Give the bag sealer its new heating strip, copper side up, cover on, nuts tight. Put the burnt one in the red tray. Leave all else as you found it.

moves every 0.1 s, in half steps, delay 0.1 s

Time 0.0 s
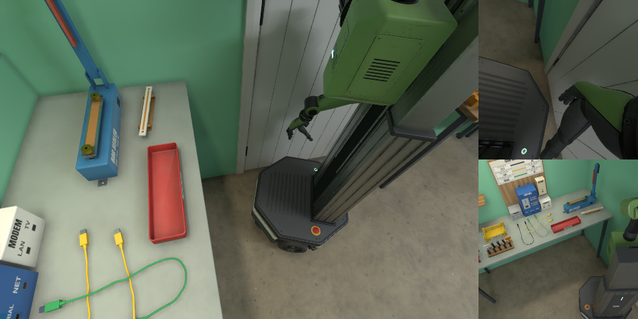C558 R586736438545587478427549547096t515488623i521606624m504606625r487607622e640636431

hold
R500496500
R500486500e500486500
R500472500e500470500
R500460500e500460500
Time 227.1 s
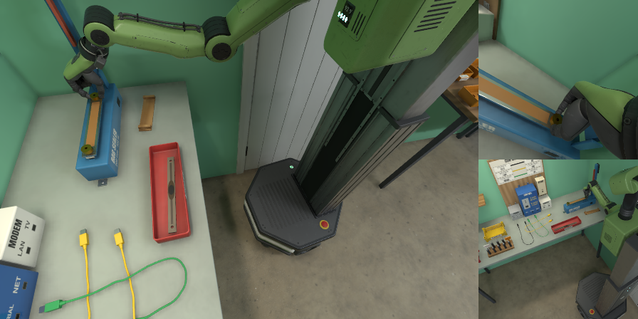C558 R394624383499600506401500487010t514529624i515564625m506545564r490542556e487590404

R502500496524466506500t499497500i500503500
R503500495526460509500t499496500i500503500
R503500495529458512500t501496500i500504500m500501503r500499504
R506502495529458515500t501498500i500503500m500500504r500499506
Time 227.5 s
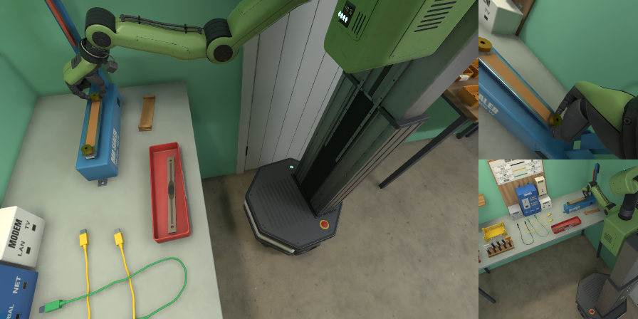C558 R394624383491597521407500463015t513526624i515567625m506544565r490541557e488592404

R505502496527462516500m500499507r500499506
R506504498523470514500t501500500m500498505r500500504
R504502499516478512500m500500505r500500503
R502500499509488508500m500500502
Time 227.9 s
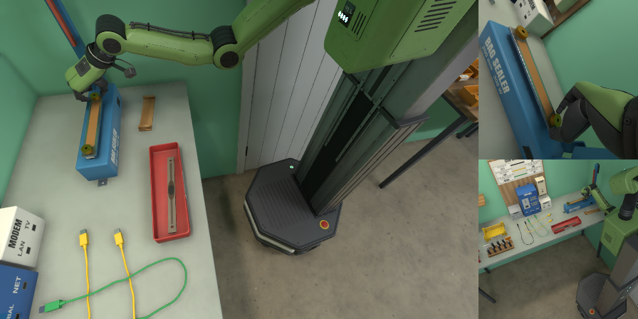C558 R394624383473590535421500439018t514524624i515570625m506543571r490540564e492596404

Rm500501502
hold
hold
R502500499t500505500i500495500
hold
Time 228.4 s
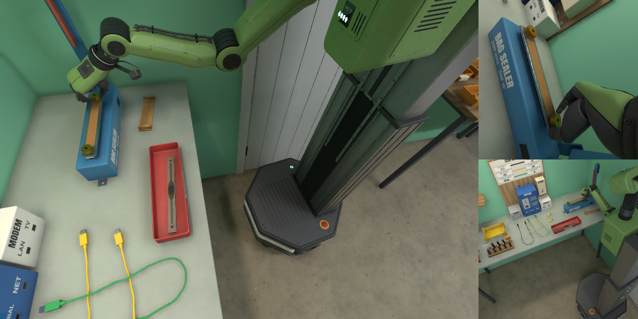C558 R394624382468587537425500434018t515523624i515570625m506544574r490540566e494598404

Ri500495500
Rt500504500i500494500
Rt500501500i500494500
Rt501505499i501494498
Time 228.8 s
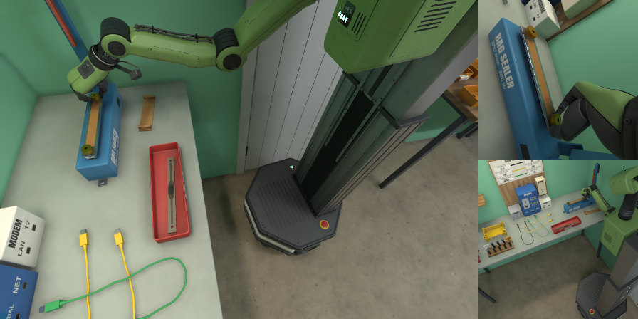C558 R394624382468587537424500434012t515528624i515565626m507544574r490540566e494598404

Rt502515495i503484494m500500498r500501498
Rt503526491i505476490m500500497r500500497
R500500500497504497500t503527490i505473489m500500497
R500500500492510494500t502527490i503472488m500500497r500500497
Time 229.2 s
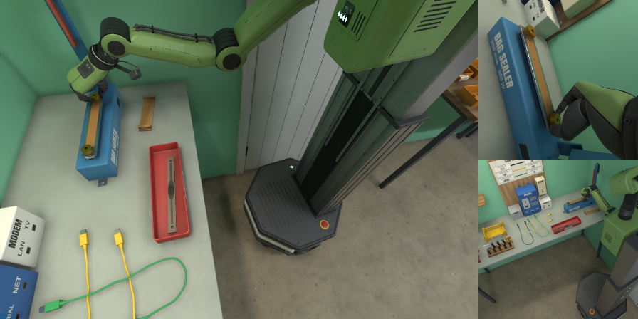C558 R394624383468587537424499435009t516530624i518564626m507544572r490540564e494598404

R499500498487518488500m500500497r500500497
R496498501482526486500m500500497
R498498501478530484500t504527490m500500497r500500497
R498500501478532487500
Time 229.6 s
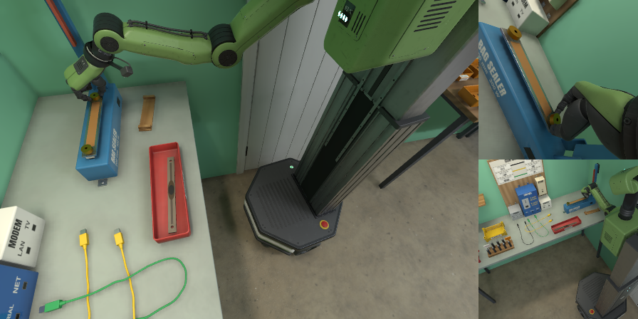C558 R394624383480593530415499447009t514530624i518564626m507544568r490540560e491595404

R500500500481528487500m500500497r500501497
R500500500485522492500
R500500500490516495500t507527490m500500497
Rt509528489m500501498r500501499
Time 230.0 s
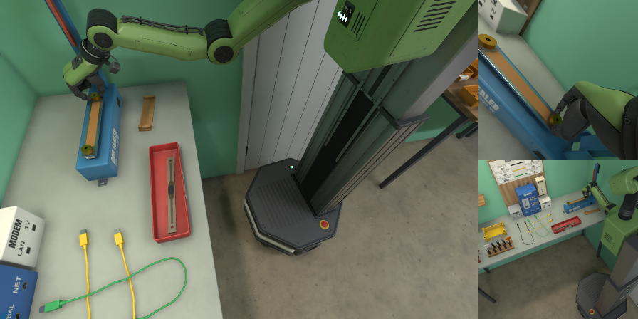C558 R394624383491598520407499464009t512530624i519563626m507544565r490541557e488592404

hold
hold
R502500499502496499500t505514496i500485495
R503500497506492500500t499500500i500499500m500499500
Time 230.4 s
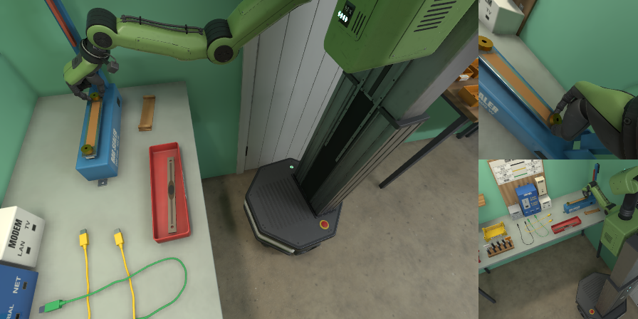C558 R394624383492598520406499466009t512530624i520563626m507545563r490542556e488592404

R502500496507488502500t499498500i500501500
R503500497510486502500t500498500i501503500r500499500
R502500499511486504500t501497500i501504500
R502500499510486505500t501496500i499505500m500500503r500499503
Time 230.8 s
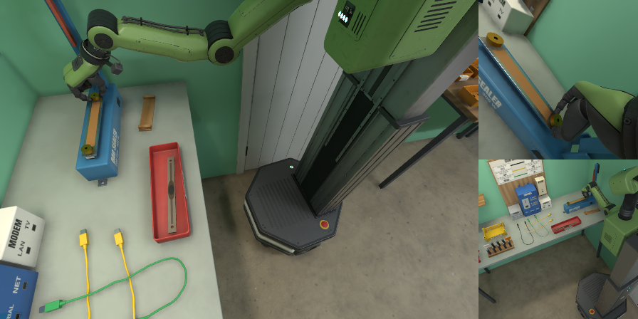C558 R394624382488596525410500457013t511527624i520565626m507544563r490542556e489592403

R502500499508488503500t502497500i498506500m500500506r500499505
R502500499505490503500t502498500i496502500m500499507r500500507
Rt502500500m500500506r500499506
Rm500500505
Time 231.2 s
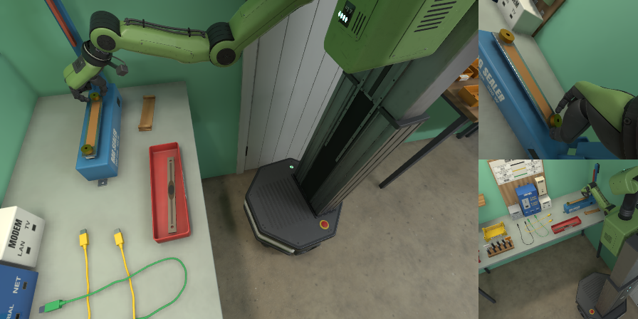C558 R394624382483594529413500450018t514524624i517570626m507543570r490541563e490593403

R500500500500500500500t501500500i499500499r500500502
hold
Rt501504500i499495500m500500501r500500501
Ri499497500
Rt500504500i499496500
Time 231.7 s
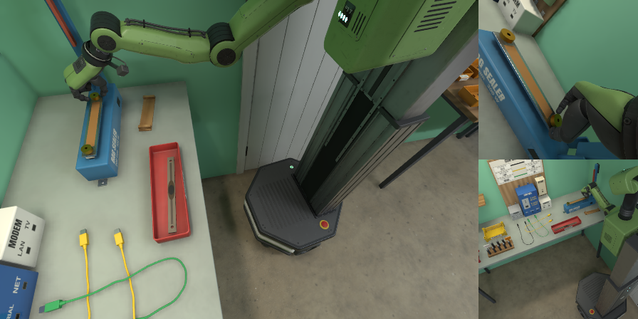C558 R394624382483594529413500450017t515525624i515569625m507544574r490540566e490594403

Rt500504500i500495500
Rt500499500
Rt500501500i500499500
Rt501511497i502490497m500500499r500500499
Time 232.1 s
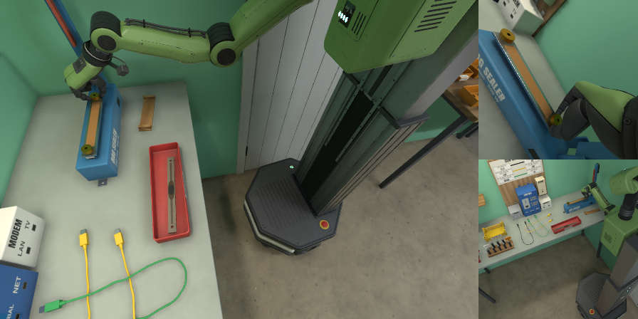C558 R394624382483594529413500450012t515527624i515565626m507543574r490540566e490594403

Rt502522493i503481493m500500497r500500497
Rt502520494
R498498501495508497500t502520494i503481494m500500497r500500497
R497498503489518494500t503521493i504480493m500500497r500500497
R498498504482526492500t504523492i504479492m500500497r500500497
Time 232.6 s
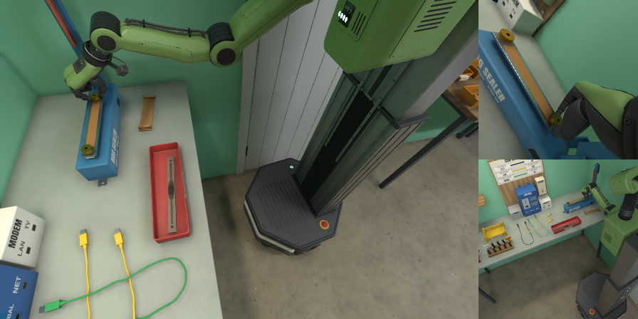C558 R394624382485595528412500452009t514529624i515563625m507544571r490540563e490593403

R498498504479532492500t504526491i503477491m500500497r500500497
R497498505476536491500i502476490m500500497r500500497
R498498507476536494500t505524492i503479492m500500497
R498498507480530496500t505527490i504477490m500500497r500501498
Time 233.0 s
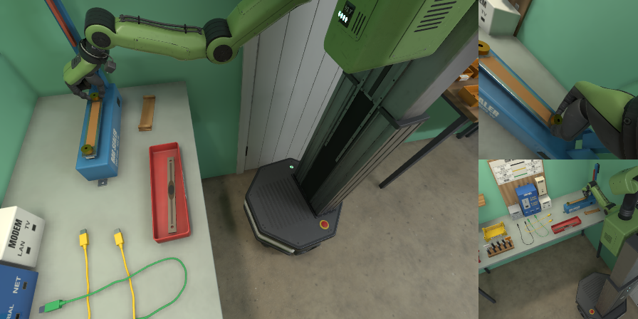C558 R394624382496599515404500473009t514529624i515563625m507544567r490540559e488591404

R499500508486522496500t504527490i505475490m500500497
R498500507493512498500m500501498
R500498506t503526490r499501499
hold
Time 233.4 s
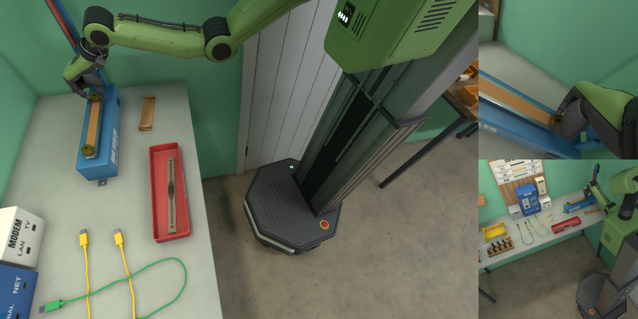C558 R394624382500600505401500489008t516530624i515562625m507544563r490541557e487590404

hold
R501500504507492502500t502520493i503481493r500501500
R501500504513482502500t501507498i501493498r501500500
R501500502520472504500t499499500i499501500
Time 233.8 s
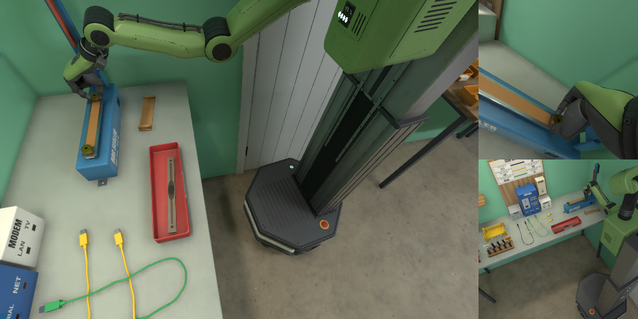C558 R394624382499600507401500485008t517531624i517563625m507545563r490542556e487590404

R503500500524464506500t498498500i499502500r500499500
R504502499528458510500t498497500i500503500
R503502497529456512500t498496500i500503500
R505502496529458515500t499496500i500504500m500499505r500499504
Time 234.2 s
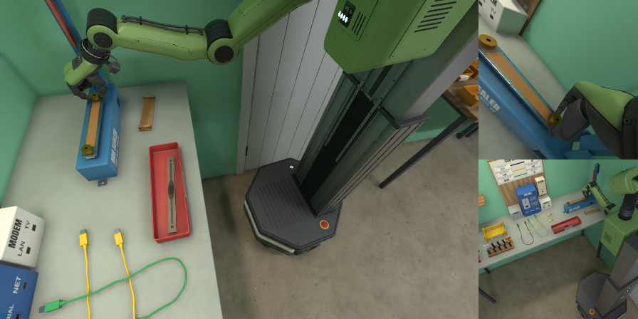C558 R394624383489597523409499460013t516527624i516567625m507545563r490541556e488592404

R505502493527460516500m500500506r500499505
R506502495523468514500m499500506r500500507
R505500496516478512500i499500500m499500506r500500506
R503502497509488508500
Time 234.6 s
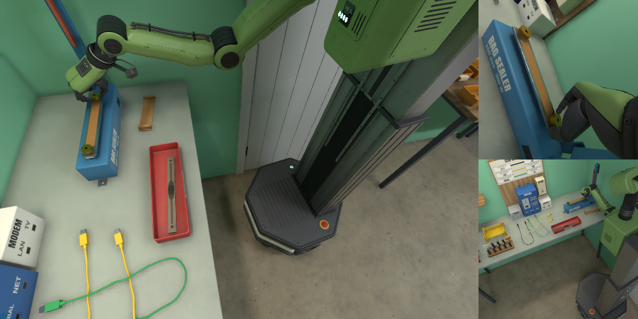C558 R394624382471589536422500437018t516524624i516570625m506544570r490541563e492596404

Rm500499503
R500500500500500500500m500500502
hold
Rt499504500i500495500
Rt499505500
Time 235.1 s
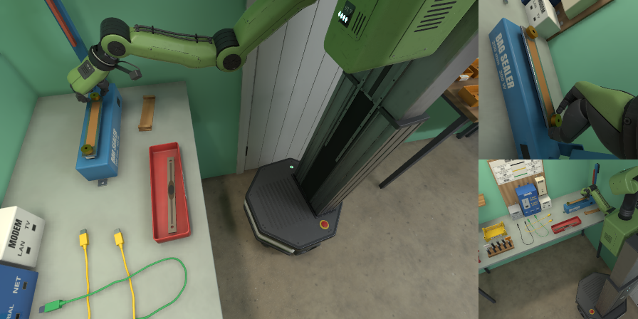C558 R395624382468587537425500434018t516524624i515570626m506543574r490540565e494598404

Ri500494500
Rt500504500i500494500
Rt500504500i500494500
Rt501505499i501493498
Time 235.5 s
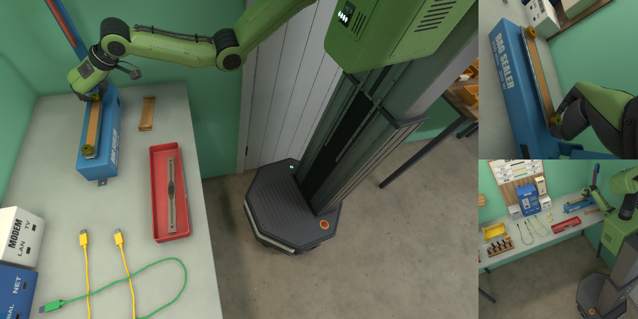C558 R394624382468587537425500434011t515528624i515565626m506544574r490540565e494598404

Rt502515495i503484494m500500497r500500498
Rt503525491i505475489r500500497
Rt503527489i505473488m500500497
R500500500495508497500t502528490i504472488m500500497r500500497
R500500497489514491500t500527490i502471487m500500497r500500497
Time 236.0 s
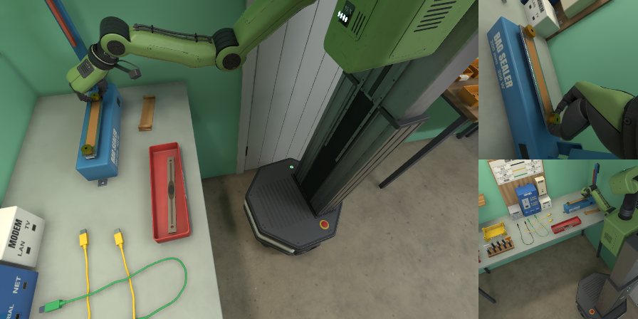C558 R394624383468587537424500435009t517530624i518564626m506544571r490540563e494598404

R497498500484522488500m500500497
R497498503480528486500t503527490m500500497r500501497
R495498504478532487500
R497498503479530489500i505472488m500500497r500501497
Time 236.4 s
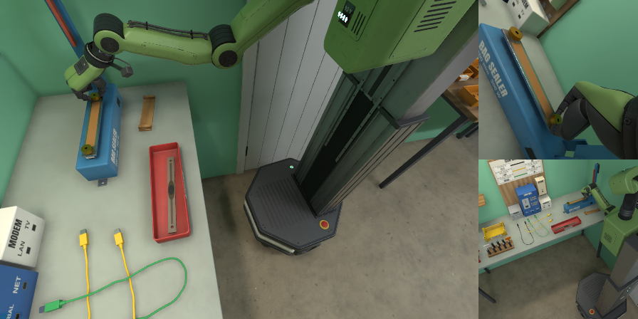C558 R394624382481593530415499447008t513530624i516563625m506544567r490541560e491594403

R498498504484526490500
R498498504488520492500t508528489m500500497r500501498
hold
R501498504497504500500t510528489i505474489m500501498r500501499
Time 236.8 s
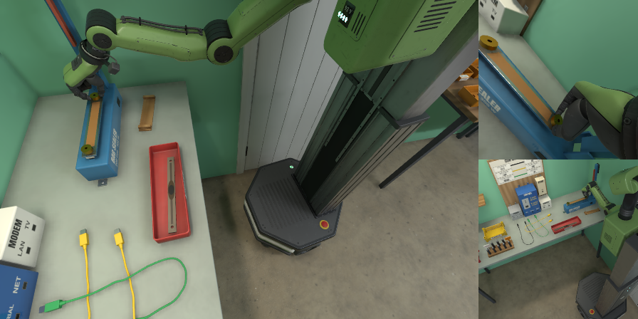C558 R394624382492598520407500464008t510530624i515562625m506544564r490542557e488591403

hold
hold
Rt508522493i503480493
Rt503508498i501493498
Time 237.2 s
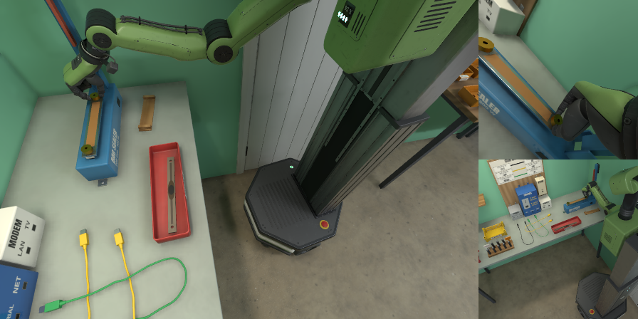C558 R394624382493598519406500466009t511530624i515562625m506545562r490543556e488592403

Rt500499500i500501500
Rt499498500i500502500
Rt500497500i500503500
Rt500496500i500503500
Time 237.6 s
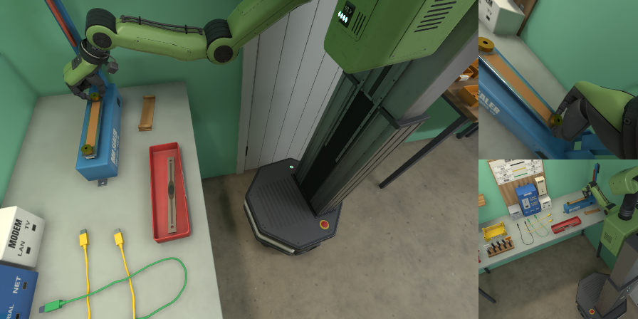C558 R394624382493598519406500466012t511528624i515565626m506545562r490543556e488592403

Rt502491500i500510500m500499505r500498504
Rt503493500m500498507r500499505
Rt503495500i500505500m500499509r500499505
Rt503499500m500500506r500499506
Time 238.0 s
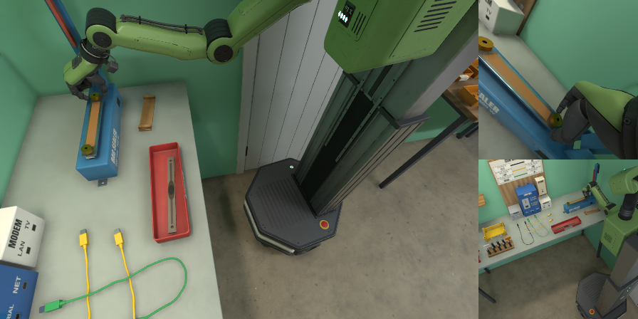C558 R394624383493598519406500466023t512520624i515573626m506544567r490541559e488592404

R500498500m500500504r500499505
R500488500m500500502r500499504
R500478500m500500502
R500468500
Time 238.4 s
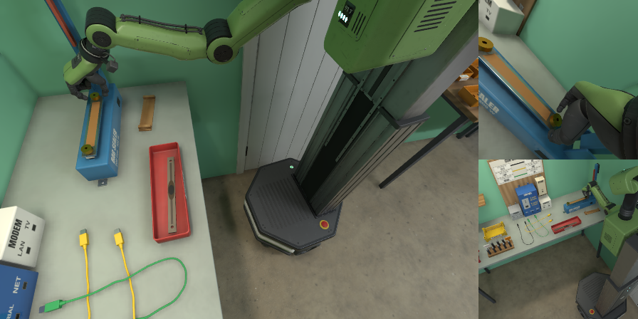C558 R394623383493598519406500466024t515519624i515574626m506543573r490540565e488591404

R504464499
R517462495
R533466492
R555482489496500498500
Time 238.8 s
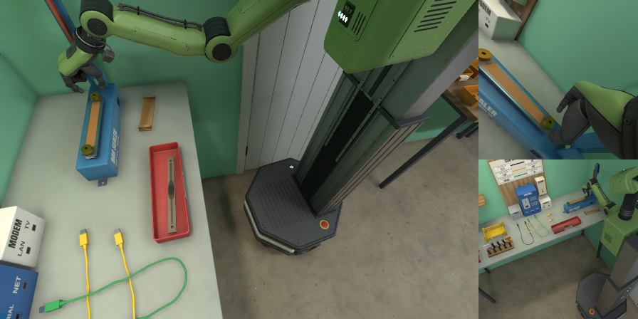C558 R396616382493598519406500466024t515519624i515574626m506543574r490540566e487591403

R572498488496502498500
R586504489495502497500
R596502491495502497500
R601500494495502497500
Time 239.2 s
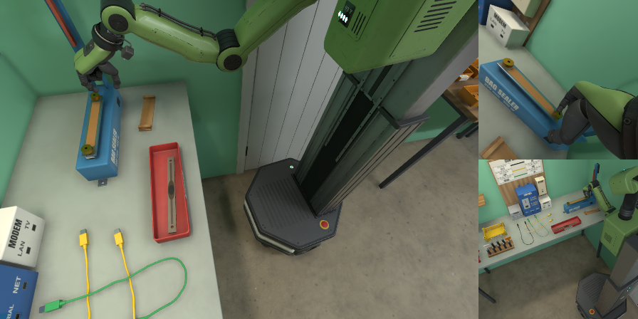C558 R410614380493598516406499467024t515519624i515574626m506543574r490540566e496600405

R604500497493502495500
R603498500493502495500
R602498501492502497500
R596496503493502495500
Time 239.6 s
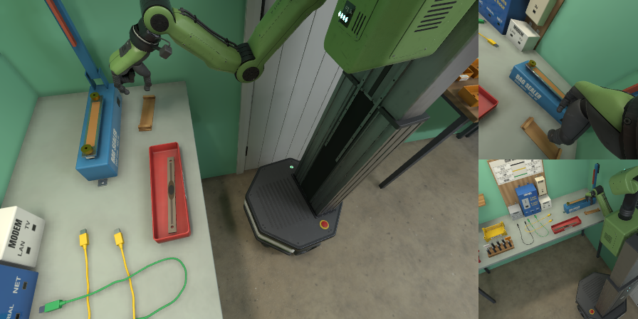C558 R432614379495599512405499468024t515519624i515574626m506543574r490540566e509610407

R586496507493502495500
R570496507495502497500
R555496505
R538498504497502497500
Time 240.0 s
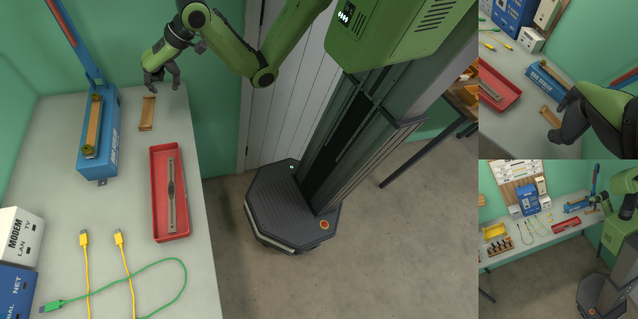C558 R451613380497600507405499470024t515519624i515574626m506543574r490540566e520616409

R525498502
R514498501
R504500499
hold
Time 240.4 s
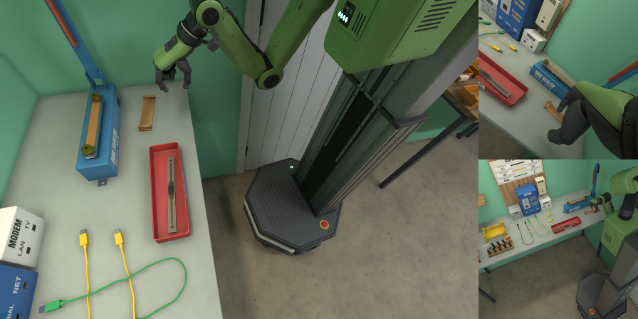C558 R457612381498600505404499471024t515519624i515574626m506543574r490540566e524617410

hold
hold
hold
hold
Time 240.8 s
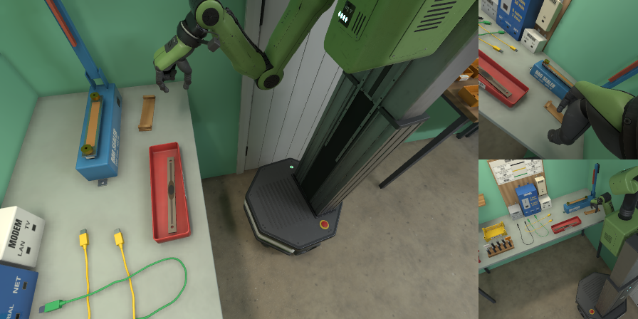C558 R457612381498600505404500471024t515519624i515574626m506543574r490540566e524617409

hold
hold
hold
hold
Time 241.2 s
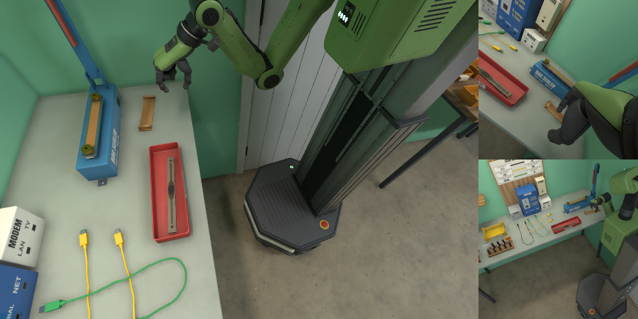C558 R457612381498600505404500471024t515519624i515574626m506543574r490540566e524617409

done
